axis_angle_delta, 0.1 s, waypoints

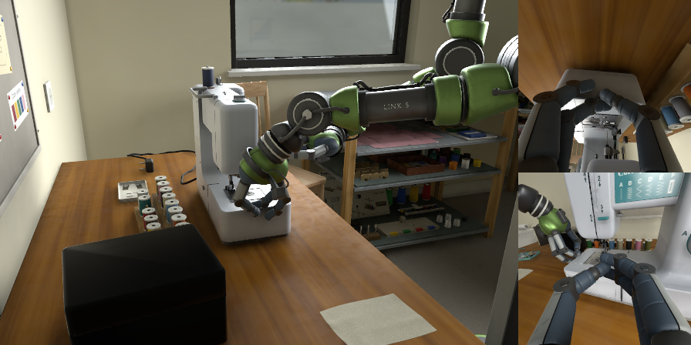R 496 -199 139, 89 46 -7, 46 -89 0, 0, tips 0 0 142, 12 2 145, -12 2 145. L 597 -32 77, 5 -35 -93, 99 13 1, 0, tips 0 2 140, 12 -21 144, -12 4 133. Base. Camera 721 726 433, -16 -93 -34, -99 17 0

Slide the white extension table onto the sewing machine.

right position: 0.3 -0.1 -0.2; rotation: 0.11 0.00 -0.99 0.3; gripper: 0.1; thumb: 0.0 1.8 -1.2; index: 0.0 -1.6 -0.9; middle: 0.0 -1.6 -0.8
left position: 0.0 0.7 1.1; rotation: 0.54 0.84 -0.01 1.2; gripper: 0.0; thumb: 0.0 -0.1 0.0; index: 0.0 0.0 0.0; middle: 0.0 -0.9 1.0
base: 0.0 0.0 0.0
